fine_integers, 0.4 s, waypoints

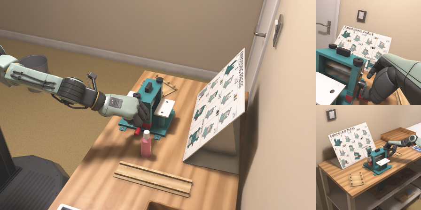R 654 86 88, 27 42 -87, 95 4 31, 21, tips 19 28 149, 20 84 150, 8 52 89, -13 48 80. Camera 938 -666 774, -22 76 -61, 95 31 5
65363,8560,8813,-19723,-22049,-7798,2056,1938,2832,14862,1981,8413,14981,834,5183,8873,-1322,4845,7961

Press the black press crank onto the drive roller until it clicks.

59982,2927,18078,-19714,-22057,-7779,2086,1957,2842,14865,1946,8439,14981,824,5239,8890,-1323,4827,7915
